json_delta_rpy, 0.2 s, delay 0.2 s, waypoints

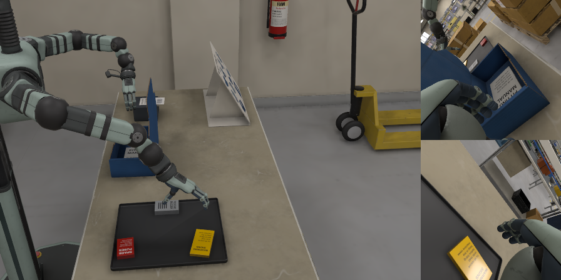R 491 -579 118, -5 -7 -100, 92 -38 -2, 81, tips 13 -24 95, 17 103 96, 3 103 97, -10 104 94. L 442 120 140, -2 -13 -99, 11 99 -14, 40, tips 13 -13 104, 18 -66 105, 4 -65 105, -11 -66 103. Base. Camera 223 -1633 975, 27 82 -50, 95 -32 -1

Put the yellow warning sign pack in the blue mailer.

{"right": {"position": {"x": 42.6, "y": -57.1, "z": -6.3}, "rotation": {"roll": 0.1, "pitch": -1.8, "yaw": -4.0}, "thumb": {"thumb_x": 0.0, "thumb_y": 0.0, "thumb_z": 0.1}, "middle": {"middle_x": 0.0, "middle_y": 0.0, "middle_z": -0.2}, "ring": {"ring_x": 0.1, "ring_y": 0.2, "ring_z": 0.0}}, "left": {"position": {"x": -0.2, "y": 0.4, "z": 0.0}, "rotation": {"roll": 0.1, "pitch": 0.0, "yaw": -0.8}, "grip": 0.49, "thumb": {"thumb_x": 0.1, "thumb_y": -0.8, "thumb_z": -0.4}, "index": {"index_x": 0.1, "index_y": 0.7, "index_z": 0.0}, "middle": {"middle_x": 0.0, "middle_y": -0.1, "middle_z": 0.0}, "ring": {"ring_x": 0.0, "ring_y": -0.2, "ring_z": 0.0}}, "base": {"forward": -0.2, "left": -0.2, "turn_left": 0.0}}
